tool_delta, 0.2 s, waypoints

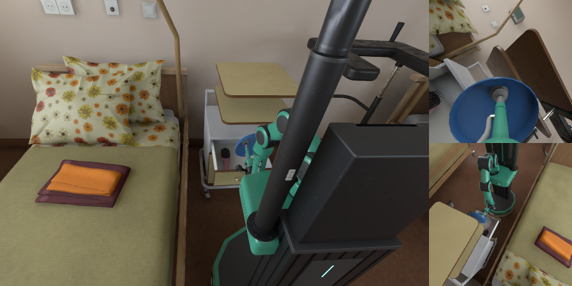R 209 739 922, -14 -34 93, 47 -85 -24, 0. Camera 904, 4 64 76, 100 -6 0

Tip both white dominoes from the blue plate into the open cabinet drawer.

R500500500500500500500
